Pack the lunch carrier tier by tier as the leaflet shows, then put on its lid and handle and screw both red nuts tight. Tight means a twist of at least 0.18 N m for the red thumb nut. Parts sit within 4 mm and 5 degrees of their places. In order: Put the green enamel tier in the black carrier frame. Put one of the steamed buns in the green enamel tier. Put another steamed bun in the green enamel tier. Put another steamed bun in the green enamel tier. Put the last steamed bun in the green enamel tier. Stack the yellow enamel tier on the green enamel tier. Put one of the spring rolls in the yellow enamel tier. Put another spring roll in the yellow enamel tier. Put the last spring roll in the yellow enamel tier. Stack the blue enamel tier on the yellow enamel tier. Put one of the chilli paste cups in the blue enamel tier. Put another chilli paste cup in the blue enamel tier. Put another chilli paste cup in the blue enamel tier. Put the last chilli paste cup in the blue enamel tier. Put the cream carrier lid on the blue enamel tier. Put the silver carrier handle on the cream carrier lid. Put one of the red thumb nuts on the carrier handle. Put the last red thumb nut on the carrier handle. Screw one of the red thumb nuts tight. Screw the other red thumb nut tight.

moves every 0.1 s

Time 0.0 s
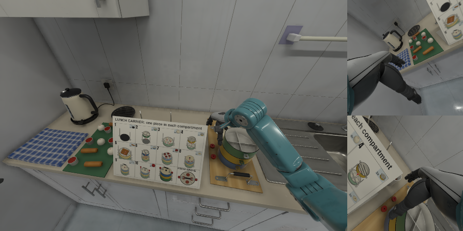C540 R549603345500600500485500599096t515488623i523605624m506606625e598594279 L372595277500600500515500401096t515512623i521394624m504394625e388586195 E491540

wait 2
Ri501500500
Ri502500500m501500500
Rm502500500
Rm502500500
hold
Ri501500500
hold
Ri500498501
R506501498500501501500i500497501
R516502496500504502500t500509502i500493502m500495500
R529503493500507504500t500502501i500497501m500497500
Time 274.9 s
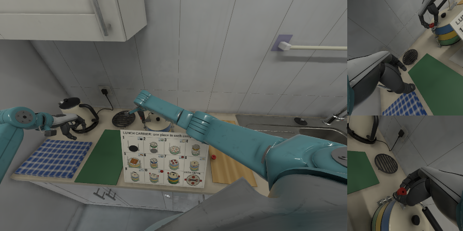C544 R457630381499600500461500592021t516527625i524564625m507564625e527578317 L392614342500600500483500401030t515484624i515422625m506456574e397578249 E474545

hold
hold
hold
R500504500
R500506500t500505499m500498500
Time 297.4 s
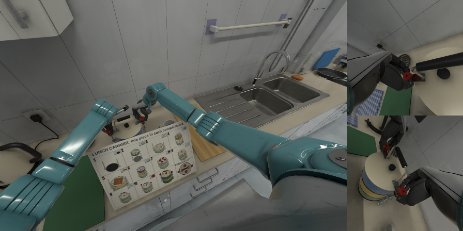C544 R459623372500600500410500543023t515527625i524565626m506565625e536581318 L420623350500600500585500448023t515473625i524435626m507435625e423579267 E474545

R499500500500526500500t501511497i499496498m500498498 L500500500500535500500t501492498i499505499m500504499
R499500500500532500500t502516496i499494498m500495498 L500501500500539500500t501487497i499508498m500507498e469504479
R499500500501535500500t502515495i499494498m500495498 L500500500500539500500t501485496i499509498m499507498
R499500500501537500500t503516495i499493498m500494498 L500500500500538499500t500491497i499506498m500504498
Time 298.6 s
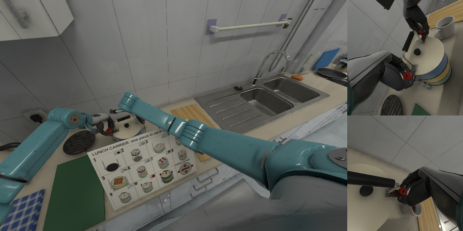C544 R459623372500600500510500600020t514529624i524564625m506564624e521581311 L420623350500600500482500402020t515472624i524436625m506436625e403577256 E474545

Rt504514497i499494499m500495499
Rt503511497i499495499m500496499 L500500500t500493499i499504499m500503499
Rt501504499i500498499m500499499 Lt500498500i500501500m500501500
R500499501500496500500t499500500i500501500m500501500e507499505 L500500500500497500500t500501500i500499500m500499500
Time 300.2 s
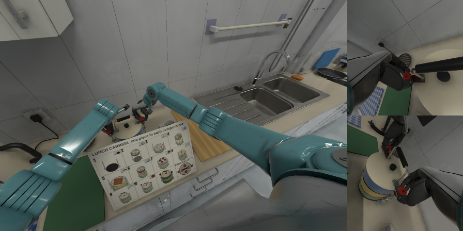C544 R459623372500600500409500542020t514530624i524565625m506565624e538578321 L420623350500600500585500448019t516471624i523437625m507435625e422576268 E474545

R499500499500544500500t502515496i499494499 L499500499499556500500
R499500500500551500500 L499500499500559500500t500486496i499506498m499507498
R499499500500556500500i499494498m500495498 L499500499500558499500t499486496
R499499500501558500500t504514496 L499500499500555499500
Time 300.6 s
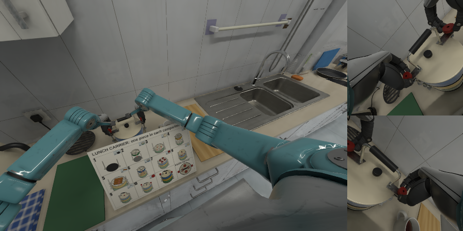C544 R459623372500600499461501592020t514530624i524565625m507565624e535583317 L420623350500600499521499402018t517470624i523437625m506435625e405578257 E474545

R499500501501559500500e456492486 L498500500500549499500
R499499500501555500500t503511497i499495499m500496499e454479491 L499500500501541500500t499490497i500505499m500505498
R499499500501536500500t501504499i500499500m500499500 L499500501501525500500t500497499i500502499m500502499
R499499501501511499500t500499500i500501500m500501500e492487504 L499500501501508499500t500501500i500499500m500499500
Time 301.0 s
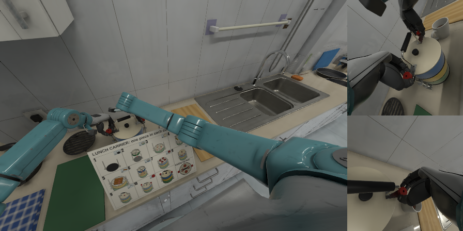C544 R459623372500600500521500598021t513530624i524566625m507565625e520578313 L420623350500600500474500403020t517471624i524437625m506435625e401574257 E474545

R500499501501480500500t500499500i500501500m500501500 L499500501500486499500t500501500i500498500m500498500
R500499501500456500500t501498500i500502500m500502500 L499500500500469500500t499501500i500498500m500498500
R500500500500444500500e548507517 L500500500500457501500t499502500i500497500m500497500
R501500500500442500500i500501500 L501500500500450500500m500498500
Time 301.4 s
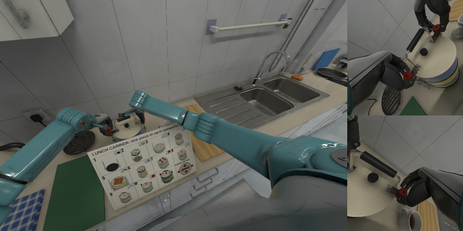C544 R459623372500600500461500592026t514526624i524568625m507567625e533580318 L420623350500600500520500402025t517473624i524433625m506432625e403577256 E474545

R502500500500443500500m500500499 L500500501500445500500t500501500i499499500
R501500501500446500500t501500500i500501500m500501500 L501500501500442500500t499500500i500499500m501500500
R500499502500451501500i500500501m500500501 L500500501500441501500i500500501m501501500
R500499501499459501500t501502500i500498500m500499501 L501499500500445501500t499498500i500501500m500502500
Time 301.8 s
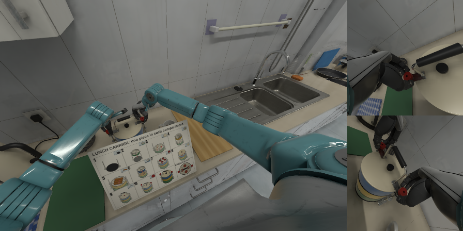C544 R459623372501600500410500543027t515526624i524568626m507568625e541576323 L420623350501600500585499447027t515474624i524432626m507432625e417579265 E474545

R500499501499475501500t500499500i500495500m500496500 L501500499500465501500t499500500i500505500m500505500
R500500501500493501500t500501500i500499500m499500500 L501500500500490501500t500496499i500501499m500501499
R500500500500514500500t500506499i499498499m500499499 L499501500500520500500t501491498i500504499m500503499e479506488
R500500499500531500500t501513497i499495498m500496498 L500501500499544500500t501485496i499505498m500505498
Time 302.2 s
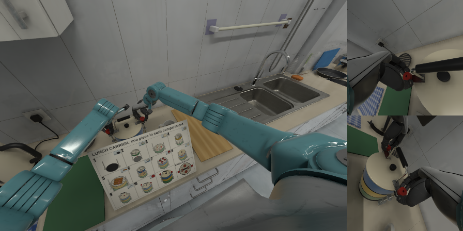C544 R459623372500600500409500542022t515528624i524565625m506566624e540575324 L420623350500600500585500448021t516472624i524435625m506435624e422577268 E474545

R499500499500544500500t501516496i499493498m500493498e501515492 L499501499499556500500t501485496i499506499m500506498
R498500500500551500500t502514496i499493498 L499500499500559500500
R498500500500555500500i499492498 L499500499500558499500
R499500501501557500500 L499500500500555499500
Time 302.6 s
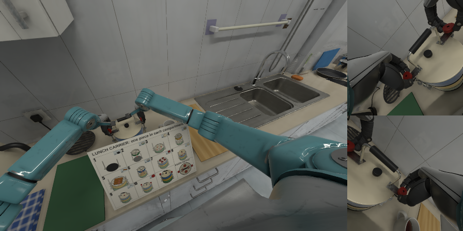C544 R459623372500600499460501592019t514529624i524564625m506564624e537580320 L420623350499600499521499402020t516471624i523435625m507435624e406579257 E474545

R499500501501559500500t504514496 L499500501500549499500
R499499500501555500500t503511497i499495499m500497499e450484486 L499500501501541499500t500490498i500505499m500504499
R499499500501535499500t501504499i500499500m500499500 L499500501501525499500t500497499i500501499m500501499
R499499501500510499500t500499500i500501500m500501500e490489502 L499500501501508499500t500501500i500499500m500499500
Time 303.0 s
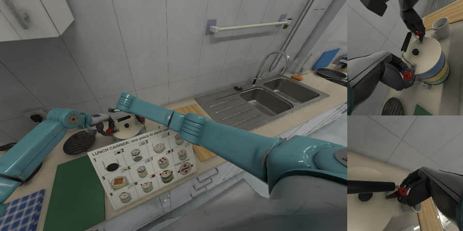C544 R459623372500600500521500598021t513528624i524564625m506564625e521576315 L420623350500600500474500403021t517472624i524435625m507435624e402575256 E474545

R500500501500480500500i500501500m500501500 L500500501500486500500i500498500m500498500
R500500501500456500500t500499500i500502500m500502500e544507518 L500500501499469500500t499501500i500498500m500498500
R501501499500444499500 L501500500500457500500
R501500499499442499500 L502500500500450500500
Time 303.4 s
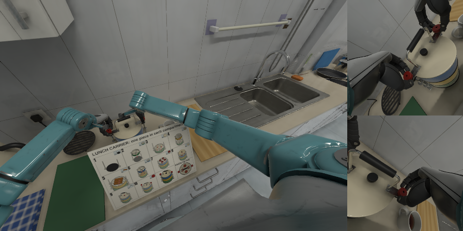C544 R459623372501600500462500592025t514527624i524566625m506566625e534578320 L420623350500600500520500402025t516473624i524433625m507433624e403577256 E474545

R501501500499444500500 L501500501500446500500i500499500e526507517
R500499501499447501500t500501500i500499500m500499500 L500500501500444500500i500500501m500500501
R500499501500452501500 L499500501500443501500t500497499i500501500
R500499501500458501500 L500499500500445501500t500492499i500503500m500502500
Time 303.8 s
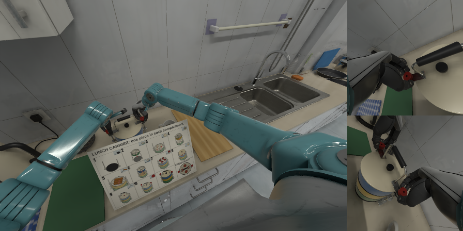C544 R459623372501600500410501544024t514527624i524566625m506566625e542574324 L420623350501600500584499446025t515473624i524433625m507432625e416578264 E474545

R500499501500474501500t500501500 L501499499500463501500t500500501i500501500m500501500
R499499501500489501500 L501499500500484501500i500499500
Lm500499500
Rt500502499
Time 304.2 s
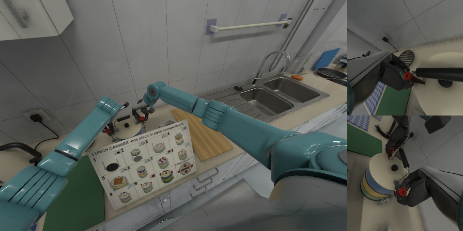C544 R459622372500600501404500529024t514526624i524565625m506566625e540572325 L420623350500600500594500467025t515474625i524433625m507433625e426575270 E474545

R500500500t500503499
Rt502502500i500501500m500501500 Lt500496499i500504500m500504500
Rt502506500i500499500m500499500 Lt500494499i500501500m500502500
R499500500499507500500t502511498i499496499m500496499 L499500500500510500500t500497499
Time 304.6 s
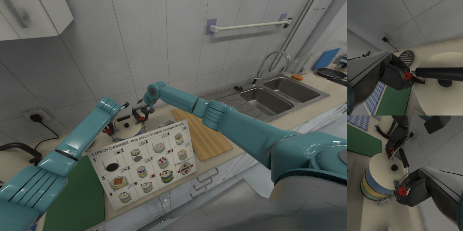C544 R459622372500600500405500530023t515527625i524565625m506565625e540572325 L420623350500600500594500466022t515472625i524434625m507434625e426575270 E474545

R499500500499522500500t502516496i499493498m500493498 L499500500500532500500t500497499i500501499m500501499e469509481
R498501499500537500500t502516495e504513493 L499501500500550500500t501491498i499505499m500504499
R498500499500547500500i499493499m500494498 L499501499500557500500t501485496i499507499m500507498
R498500500500553500500i499494499 L499500499500558499500t501484496i499507499m499507498
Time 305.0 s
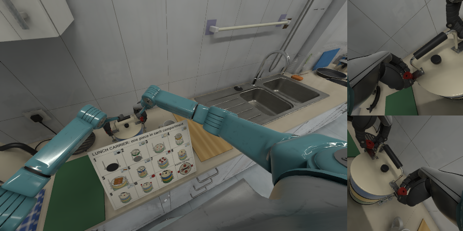C544 R459623372500600499433501574020t514529624i524563625m507564625e541577323 L420623350499600500551500414020t516470624i524435625m507435625e411579261 E474545

R498500500501556500500t503515496 L499500500500557499500i499507498
R499500500501558500500 L499500500500552499500t500486496m500507497
R499500500501559500500 L499500500500546499500t499487496
R499500500501549499500t502509498i499497499m500496499e453485486 L499500500500535499500t499493498i500503499m500504499
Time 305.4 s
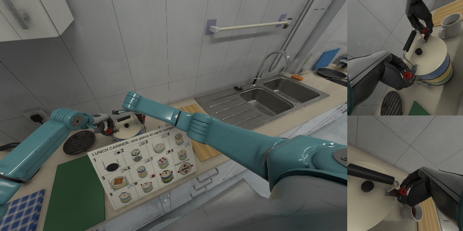C544 R459623372499600499508501600020t513529624i524563625m507564625e527578317 L420623350500600499483499401019t516470624i524435625m506435625e402576256 E474545

R499500500501527499500t500501500i500499500m500499500 L499500500501519499500t500499500i500501500m499500500
R499500500501498500500t500499500i500501500m500501500 L500500500500499500500t500501500i500499500m499499500
R500500500500469500500t501498500i500502500m500502500 L500500500500478500500t500501500i500498500m500498500
R500500500500451500500t501498500i500503500m500502500e546510516 L500501500500463500500t500502500i500498500m500498500
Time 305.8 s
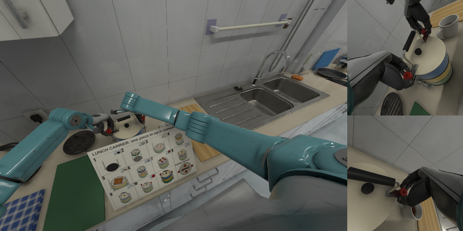C544 R459623372500600500493500600024t513526624i524564625m507566625e526577317 L420623350500600500493500400023t516472625i524433625m505434625e401575256 E474545

R501500500500443500500m500502500 L500500500500453500500t500502500i499498500m500497500
R501500500500443500500t500499500 L501500501500448500500t500502500i499498500m500498500e521506513
R501500500500445500500i500502500 L501500501500445500500t500502500i500499500
R500500501500449500500t501501500i500501500m500499500 L500499501500444501500t499500500i500501500m501501500
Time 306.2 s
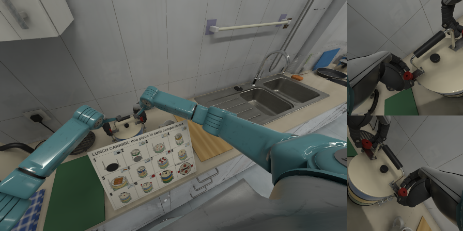C544 R459623372501600500424500565027t513525624i524567625m507568625e541577323 L420623350501600500563499422027t516474625i524431625m505432625e409578260 E474545

R500500501499455501500 L500500500500443501500
R500499501499464501500t502505500i500496500m500496500 L501500500500451501500t499496500i500504500m501504500
R500499501500480501500t502504500i500499500m500499500 L501500500499471501500t500496499i500501500m500501500
R500500501500499500500t501508498i500497499m500498499 L500499500499498501500t501492498i500503499m500502499
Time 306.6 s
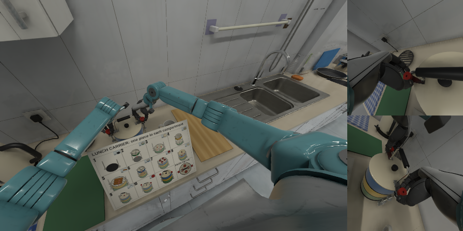C544 R459623372500600500404500529023t516527625i524565625m507565625e540573324 L420623350501600500594499466023t515472624i524434625m506434625e425575270 E474545

R500500500500520500500t501514496i499496499m499496498 L499500500500529501500t501488497i499504499m500504498e472508483
R499500499500536500500t501515496i499495499m499494498 L499500499500549500500t501485496i499506499m500506498
R499500500500546500500t501514496i499494498m499493498 L499500499500557500500i499505499
R499500500500552500500t502514496i499493498 L498500499500558500500t500486496i500506498m500506498
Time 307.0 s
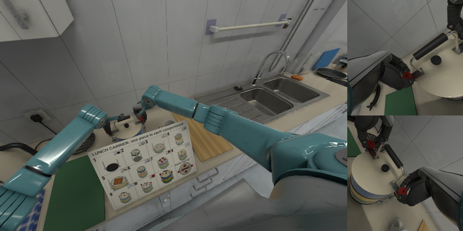C544 R459623372500600499432501573020t515530624i524564625m506564625e542576323 L420623350500600500553500415019t516470624i523436625m506435625e411579261 E474545

R499500501500556500500 L498500499500557500500t499486496
R499499501501558500500 L498500500500554499500
R499499501501559500500 L498500500500548499500
R499499500501551499500t502509498i499496499m500497499 L499500501501537499500t499492498i499503499m500504499
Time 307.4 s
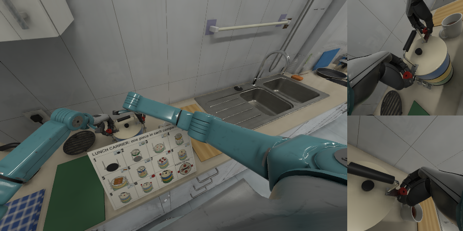C544 R459623372499600500506500600019t514529624i524564625m506564625e528577318 L420623350500600500484499401019t516470624i524436625m507435625e402576256 E474545

R499499500501529499500t500502500i500499500m500499500 L499500501501520500500t500499500i500501500m500501500
R499499500500501499500t500499500i500501500m500501500 L499499501500501500500t500501500i500499500m500499500
R500500500500471500500t501499500i500502500m500501500 L499500500500480500500t500501500i500498500m500498500e497501498
R500500500500451500500t501498500i500503500m500502500 L500501500500465500500t499501500i500498500m500498500
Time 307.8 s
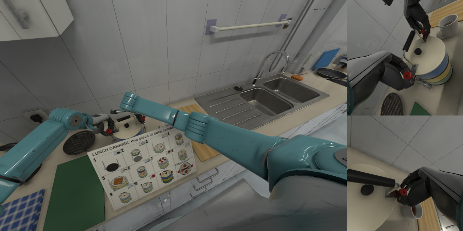C544 R459623372500600500495500600024t514527624i524565625m505566625e525577316 L420623350500600500492500400023t517472624i524434625m507433625e401574256 E474545

R501501499500443499500i500501500 L500500500500454500500t500501500i500498500m500498500
R501500500500443499500 L501500501500448500500
R501501500499445500500 L501500501501445500500m500500499
R501500501499448501500t500501500i500499500m500499500 L501500501501444500500t500498500i500502500m500502500
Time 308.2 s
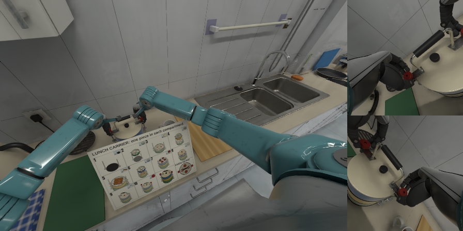C544 R459623372501600500425501567025t515526624i524566625m505567625e540578322 L420623350500600500561500421026t517473625i524433625m507432624e408578260 E474545

R501500501499453501500i500500501 L500500500500443500500t500497499
R500499502500463501500t501504500i500498501m501497500 L501500500499450501500t499499500i500502501
R499499501500479501500i500501500m501500500 L501499500499470501500t500498499i500499500m499499500
R500500500500497501500t501509498i500498499m501498499 L501500500500495501500t501493499i499500500m499501500
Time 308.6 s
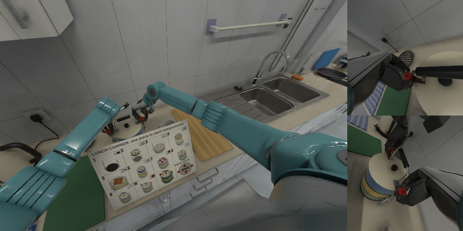C544 R459623372500600500404500530023t516527625i524565625m506565625e539573324 L420623350500600500594500466024t515473624i524434625m506433625e424575270 E474545

R500500500500517500500t501514496i499496498m500496498e508502501 L499500500500525500500t501487497i499503499m499504499e474506485
R499501500500534499500t501516495i499494498m500494498 L499501500500547500500t502484496i499505499m500506498
R498500500500546500500t501515496i499493498m499494498e499513492 L498501500499557500500i499506498
R498500500500552501500 L499500500499559499500
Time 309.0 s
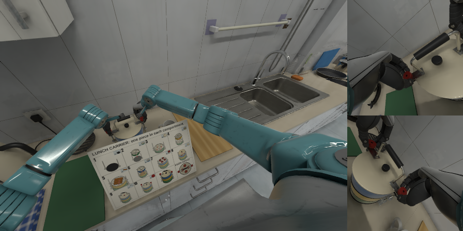C544 R459623372500600500431500572020t514529624i523564625m506564624e542576323 L420623350499600499555500416020t516470624i523435625m506436624e411578262 E474545

R498500500500556501500 L499500500500558499500t500485496i499507499m500504499
R499500501500558500500t503515496 L499500500501554499500
R499500501500559500500i499495499 L499500501501548499500
R499499500501552499500t502510497i500497499m500497499e451484487 L499500501500538499500t500491498i500505499m500503499
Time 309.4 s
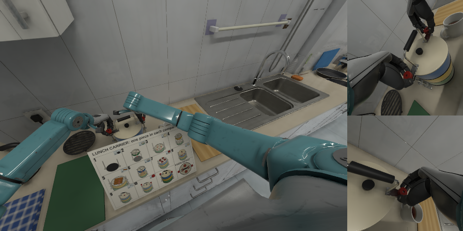C544 R459623372499600499505501600020t514529624i523564625m506564624e528579317 L420623350499600500486500401019t516469624i523434626m506435625e401575256 E474545

R499499500501531499500t500502500i500499500m500499500 L500500501500522499500t500498499i500501499m500501499
R499499501500504499500t500499500i500501500m500501500 L500500501500504499500t500501500i500499500m500499500
R500500501500474500500t501499500m500501500 L501500501500483500500t500501500i500498500m500498500
R500501500500453500500t501499500i500502500m500502500 L501501500500466500500t500501500i500498500m500498500
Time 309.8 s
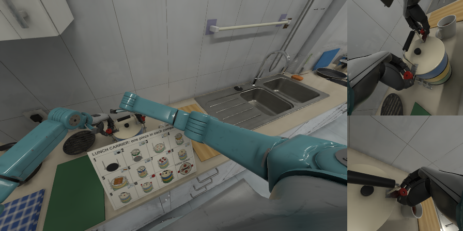C544 R459623372499600500497500600024t514527624i523565625m506566625e525576317 L420623350500600499490499400023t516472624i524433626m506434624e401574256 E474545

R501501499500443499500t501499500m500502500e548505516 L501501500500454500500t500501500i500498500m500498500
R501500500500442499500 L501500501500449500500i500499500m500499500
R501500500499445500500 L500499501501446501500
R501500501499448501500t500502500i500498500m500498500 L500500501500444501500i500502500m500502500e536501525
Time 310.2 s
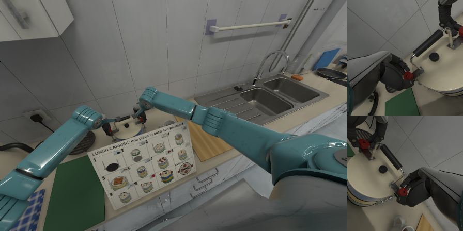C544 R459623372501600500427501568026t514526624i523566625m506567625e540577322 L419623350500600500559500419026t516473625i524432625m506432624e408578259 E474545

R500499501500453501500t500501500i500499500m500498500 L500500501500443500500
R500499501500461501500m501500500 L501499500500447501500
R500499501500477501500i500501500 L501499499500467501500
Rm500501500 L501500499
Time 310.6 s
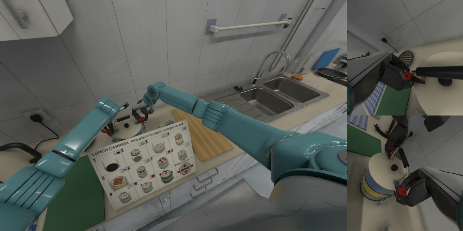C544 R459623372500600501404499529025t515526625i524566625m506567625e540573324 L419623350500600501594500466024t516473625i524433625m506434624e424575269 E474545

R499500500499498500500 L500501499499498501500
L500500500
Rt500502499
hold
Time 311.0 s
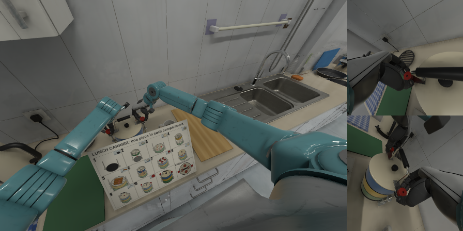C544 R459623372500600500404500528026t515525624i524566625m506567625e540572325 L420623350500600500594500467024t516473625i524433625m506434624e425575270 E474545

hold
R500500500t500501500i500499501m501498501 Lt499496500i500503500m500502501
R501500500500503500500t501503499i500501500m501500500 L500501501500504500500t499496499i500502499m500500501
R501500500500517500500t501508498i500498499m500498499 L500501501500523499500t500490498i499505499m500503499
R500500499500532499500t501513497i500496499m500496498 L500501500500544499500t501485495i499507498m500505497e458510473
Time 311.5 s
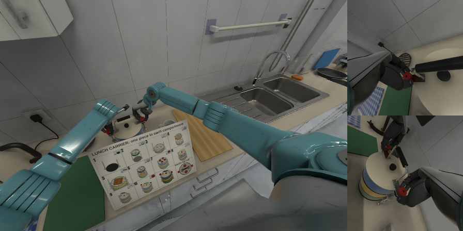C544 R459623372500600500410500543022t515528623i524566625m506565625e541573324 L420623350500600500585500448021t515471624i523435625m506435625e422576268 E474545

R499500499500543500500t501515497i499494499m499495498e502513493 L499500499500556500500m500506497
R499500500500550500500t502513497m500494498 L499500499500558500500t502485496i499507499m500507498
R499500500500555500500t503513497i499494499m500493498 L500500500500557499500t501486496i499507498
R499500501501558500500t503513497m500492498 L500500500500554499500
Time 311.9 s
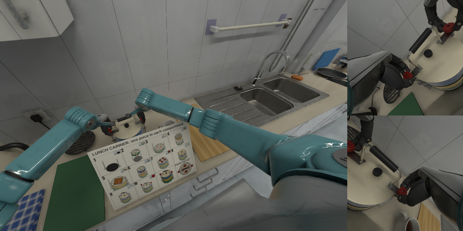C544 R459623372500600499461501592020t514529624i523564625m507565625e538578321 L420623350499600499521499402019t516470624i524436625m506435625e405577257 E474545

R499500501501559500500t503514496i499493498 L500500500500549499500
R499500500501555500500t502511497i499496498m499495498 L500500501501541499500t500490497i499505498m500505498
R500500500501535499500t501504499i500499500m500499499 L500500501501525499500t500497499i500502499m500502499
R500500500500510499500t501500500i500501501m500501500 L500499501500507499500t500501500i500499500m500499500
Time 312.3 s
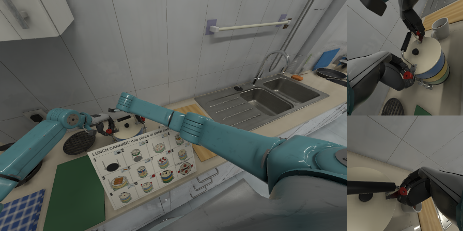C544 R459623372500600500521500598021t514528624i523564625m506565625e521576315 L420623350500600500473500404020t517471624i524435625m506435625e401574257 E474545

R500500500500480499500t501499500i500502500m501502500 L500500500499486500500i500498500m500498500
R500500500500456500500t501499500i500502500m500502500e543510516 L501500500499469500500t500501500i500498500m500498500
R501501500500444500500t500499500i500503500m500502500 L501500500500456500500t500502500i500497500m500497500
R502501500499442500500 L501500501501449501500
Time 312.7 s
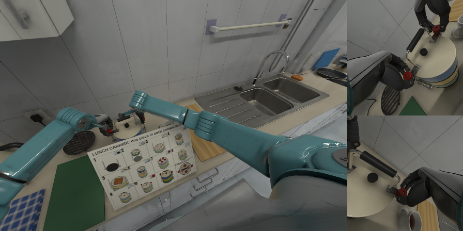C544 R459623372500600500462500592026t515526624i523567625m507567625e533579319 L420623350501600499520499402026t516473624i524432625m506432625e402576256 E474545

R501501500499444500500 L500500501501446501500m500499500
R500500500500447500500t500501500i500499500m500499500 L499500501500445501500t499500500i500501500m500501500e533501524
R500499501500452501500i500499500 L499500500500443500500t499497500i500501500
R501499501500459501500t501502500i500498500 L500499500500445501500t499499500
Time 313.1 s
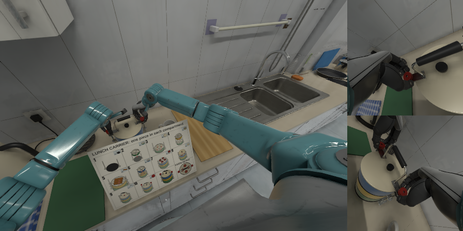C544 R459623372501600500410500544025t515527624i523566625m507567625e542575324 L420623350501600500584499445026t515474624i524432625m506433625e415577265 E474545

R500499501499474501500i500499500 L501499499500462501500t500501500i500504500m500504500
R499500500499491501500t501506498i500497499m500498499 L501500499499486501500t501500500
R499500500500512500500t501512497i500494498m500495498 L499500500499517501500i500501500m500499500
R500500500500529500500t501511498i500495499m500496499 L500500500499543500500t500494499i499499500m500501499e462510476
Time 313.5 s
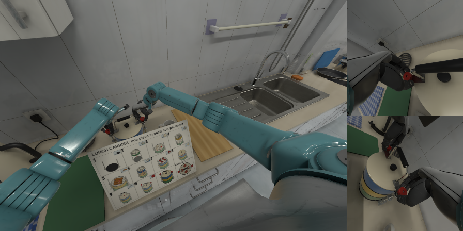C544 R459623372500600500409500542021t515529624i524564625m507565624e541574324 L420623350500600500586500449024t515474624i524435625m506434625e422576269 E474545

R500500499500542500500t501511497m500496499 L500501499500555500500t501488497i499502499m500504498
R499500500500548500500t502513497i499494499m499495499 L499501499500556500500t501483496i499506499m500507498
R499500500500553500500t502513496i498493498m499494498 L499500499500555500500e465494477
R499500501500557500500t502514496i498492498m500493498 L499500500500554499500t500486496i499506498
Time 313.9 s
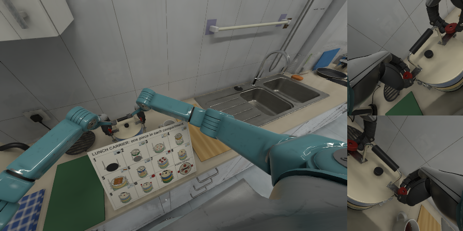C544 R459623372500600499457501590020t515530624i524564625m506565625e539578321 L420623350499600499525500403020t516470624i524435625m506435625e405577258 E474545

R499500501500559500500m500493498 L499500500500550499500
R500499500501557500500t502513497i499494498m500494498 L499500501501544499500t500489497i499506498
R500499500501540499500t501506499i500498499m500498499 L499500501501529499500t500496499i500503500m500502499
R500500500500516499500t501500500i500501500m500501500 L499500501501511499500t500501500i500500501m500499500
